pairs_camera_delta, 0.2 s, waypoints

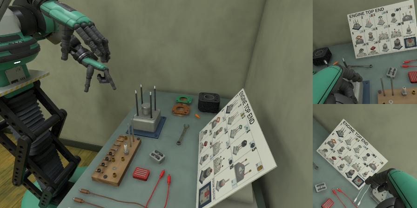R -193 -130 486, 2 87 50, 100 2 -8, 96, tips 15 -12 123, 21 106 124, 4 106 125, -13 107 122, -28 104 102. L -237 -66 761, 8 99 11, -100 9 -3, 72, tips 15 12 123, 15 -105 124, 6 -43 74, -10 -40 66, -21 -39 60. Base. Camera 582, -1 -87 -49

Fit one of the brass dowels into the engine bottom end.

R: position x=+0 y=+0 z=+0 rotation rx=+0.0 ry=+0.3 rz=-0.1 thumb thumb_x=+0 thumb_y=+0 thumb_z=+0 index index_x=+0 index_y=+0 index_z=+0 ring ring_x=+0 ring_y=+0 ring_z=+0 little little_x=+0 little_y=+0 little_z=+0 | L: position x=+12 y=+30 z=+13 rotation rx=+0.1 ry=-0.8 rz=-0.3 grip=-12 thumb thumb_x=+0 thumb_y=-9 thumb_z=+2 index index_x=+0 index_y=+15 index_z=+2 middle middle_x=+0 middle_y=+0 middle_z=+0 ring ring_x=+0 ring_y=+0 ring_z=+0 little little_x=-1 little_y=+0 little_z=+0 | base forward=+0 left=-1 turn_left=+0.0
